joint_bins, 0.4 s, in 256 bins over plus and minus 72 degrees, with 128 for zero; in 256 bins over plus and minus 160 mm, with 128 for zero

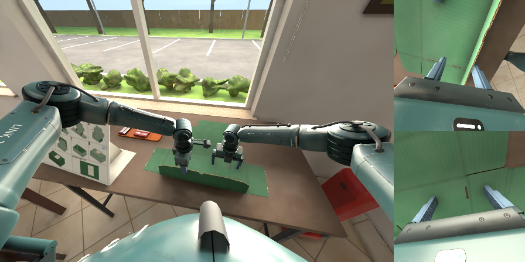R joints 80 21 -111 79 84 -64 68, 495 -101 15, 2 0 -100, -13 -99 0, 109. L joints 93 24 -117 100 85 -62 -19, 436 80 78, 6 -1 -100, -99 11 -6, 61. Torso joints 414. Base. Head 5 42. Camera 109 8 569, 74 6 -67, 8 -100 0

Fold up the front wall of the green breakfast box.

128 128 128 128 128 128 128 255 121 121 128 107 132 131 115 138 128 128 128 128 128 128
